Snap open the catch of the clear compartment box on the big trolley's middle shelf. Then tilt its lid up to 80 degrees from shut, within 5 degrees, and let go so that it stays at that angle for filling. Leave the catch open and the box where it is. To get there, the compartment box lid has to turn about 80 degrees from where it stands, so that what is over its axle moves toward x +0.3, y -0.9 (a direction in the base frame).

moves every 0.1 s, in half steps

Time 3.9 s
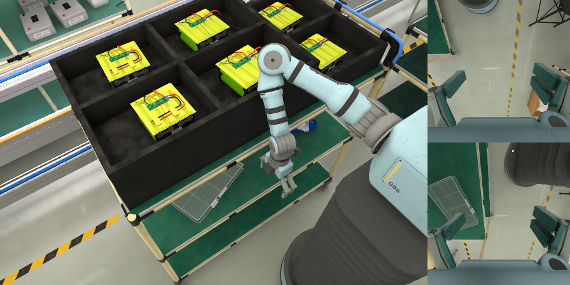C555 R538753384500600500555500417120e532651424 L544753229500600500555500417120e594701262

R500500500500500500460
R493486508506492499460
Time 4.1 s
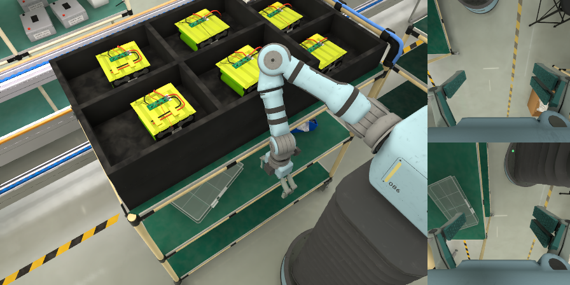C555 R538753384500600500555500417120e532651424 L544753229500600500555500417120e594701262

R486462521518482496460
R481442527523474495460
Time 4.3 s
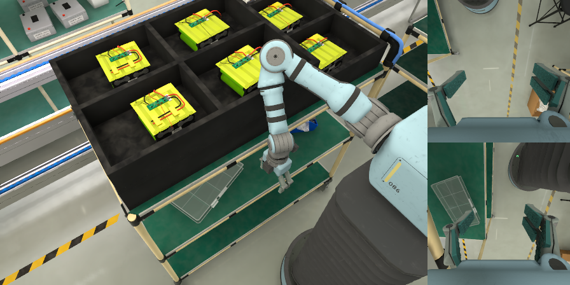C555 R537750386501600505560503420095e533648424 L544754229500600500555500417120e594700262

R481430527523468493460
R486424521519466494469
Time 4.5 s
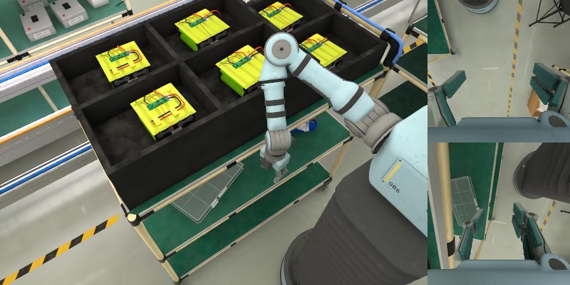C555 R535743389502599513569508428056e535643423 L544754229500600500555500417120e594700262

R488418521519464492500
R494416520517464492500
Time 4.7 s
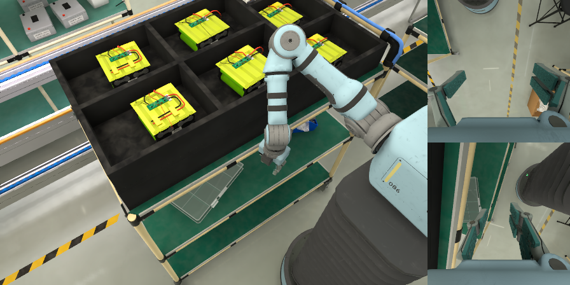C555 R533732391503598520579510440044e538637424 L544754229500600500555500417120e594700262

R497414517513462493500
R501414516511462494500
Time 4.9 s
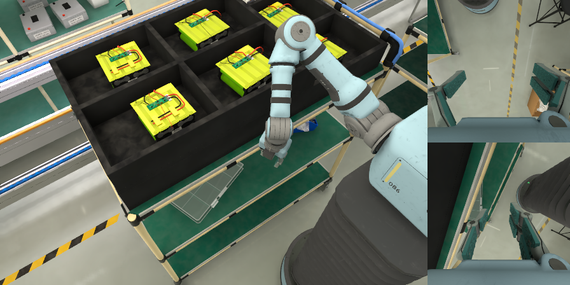C555 R533723393502597524587510452044e543632425 L544754229500600500555500417120e594700262

R501416516509462492500
R506420517509462494500
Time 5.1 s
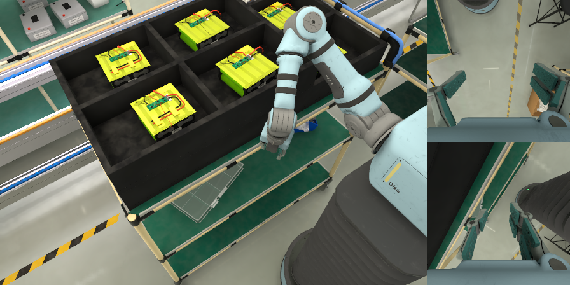C555 R533715394500596526593509464044e548628426 L544754229500600500555500417120e594700262

R508422519507460494500
R511422522507460496500
